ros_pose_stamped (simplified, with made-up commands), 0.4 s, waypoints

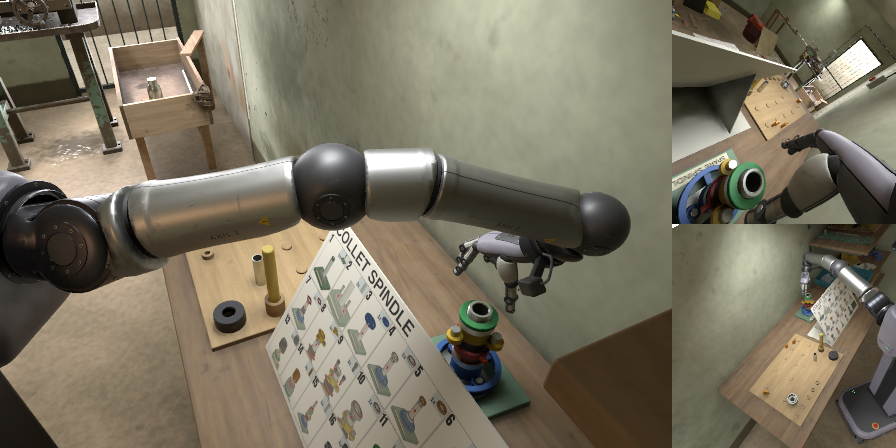R 244 -627 222, 0 3 -100, 68 73 2, 81, tips 13 -7 104, 20 86 105, 5 88 105, -8 34 55. Base. Camera -279 -522 730, 76 17 -62, 21 -98 -1
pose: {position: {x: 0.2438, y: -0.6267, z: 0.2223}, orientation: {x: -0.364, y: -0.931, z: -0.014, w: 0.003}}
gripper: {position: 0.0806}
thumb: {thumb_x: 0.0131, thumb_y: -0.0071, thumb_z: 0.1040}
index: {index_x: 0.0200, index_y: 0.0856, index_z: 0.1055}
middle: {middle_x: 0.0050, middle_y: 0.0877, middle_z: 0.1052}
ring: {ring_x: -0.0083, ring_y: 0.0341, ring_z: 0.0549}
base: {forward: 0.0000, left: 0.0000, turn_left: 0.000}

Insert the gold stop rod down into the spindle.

pose: {position: {x: 0.2704, y: -0.5529, z: 0.2649}, orientation: {x: -0.345, y: -0.939, z: -0.013, w: 0.003}}
gripper: {position: 0.0459}
thumb: {thumb_x: 0.0121, thumb_y: 0.0098, thumb_z: 0.1044}
index: {index_x: 0.0200, index_y: 0.0679, index_z: 0.1054}
middle: {middle_x: 0.0050, middle_y: 0.0667, middle_z: 0.1053}
ring: {ring_x: -0.0083, ring_y: 0.0342, ring_z: 0.0547}
base: {forward: -0.0001, left: 0.0000, turn_left: 0.000}
